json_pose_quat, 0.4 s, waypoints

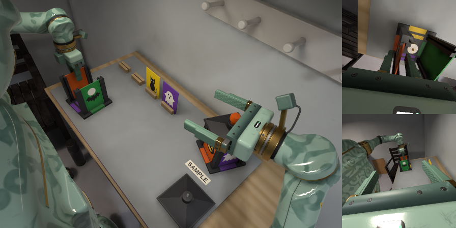R 435 -113 353, -19 98 -10, 98 19 -3, 110. L 343 443 125, 0 0 -100, 11 -99 0, 30. Base. Camera 162 -286 695, 46 47 -76, 76 -65 6
{"right": {"position": [0.435, -0.113, 0.353], "rotation": [0.523, -0.481, -0.565, -0.419], "gripper": 0.110}, "left": {"position": [0.343, 0.443, 0.125], "rotation": [0.000, 0.998, 0.057, -0.002], "gripper": 0.030}, "base": [0.000, 0.000, 0.000]}

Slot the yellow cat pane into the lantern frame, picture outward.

{"right": {"rotation": [0.523, -0.481, -0.565, -0.420]}, "left": {"position": [0.352, 0.436, 0.156], "rotation": [0.004, 0.999, 0.052, 0.000]}}
